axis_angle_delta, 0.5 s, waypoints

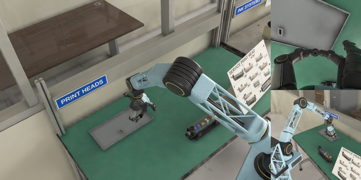R 789 -55 55, 0 -4 -100, -7 -100 4, 19, tips 0 -24 157, 30 95 176, 0 19 160, -30 94 176. Base. Camera 107 789 1279, 47 -56 -68, -81 -57 -8

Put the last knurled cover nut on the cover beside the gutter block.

position: -9.9 -6.7 4.2; rotation: -0.11 -0.23 0.97 34.1; gripper: 0.4; thumb: 0.0 0.4 -0.2; index: 0.0 0.0 0.0; middle: 0.0 -0.7 -0.3; ring: 0.0 0.0 0.0
